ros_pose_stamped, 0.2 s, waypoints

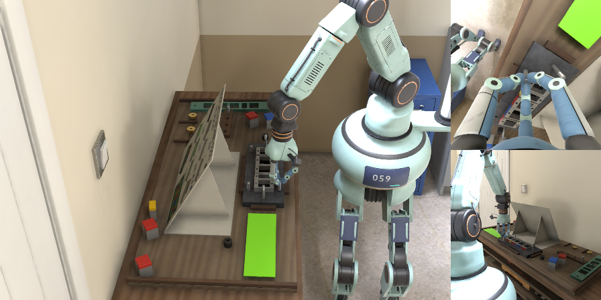R 249 -355 79, 2 -2 -100, -1 -100 2, 5, tips 0 -10 146, 9 5 147, -10 5 147. Base. Camera 1689 -372 1165, -82 -8 -56, -8 100 -3
pose: {position: {x: 0.2488, y: -0.3551, z: 0.0791}, orientation: {x: 1.000, y: -0.003, z: 0.010, w: 0.011}}
gripper: {position: 0.0049}
thumb: {thumb_x: 0.0000, thumb_y: -0.0098, thumb_z: 0.1462}
index: {index_x: 0.0092, index_y: 0.0054, index_z: 0.1469}
middle: {middle_x: -0.0095, middle_y: 0.0053, middle_z: 0.1467}
base: {forward: 0.0000, left: 0.0000, turn_left: 0.000}

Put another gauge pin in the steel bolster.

pose: {position: {x: 0.2489, y: -0.3552, z: 0.0721}, orientation: {x: 1.000, y: -0.004, z: 0.013, w: 0.014}}
gripper: {position: 0.0000}
thumb: {thumb_x: 0.0000, thumb_y: -0.0017, thumb_z: 0.1419}
index: {index_x: -0.0023, index_y: -0.0013, index_z: 0.1402}
middle: {middle_x: 0.0020, middle_y: -0.0012, middle_z: 0.1401}
base: {forward: -0.0001, left: 0.0000, turn_left: 0.000}
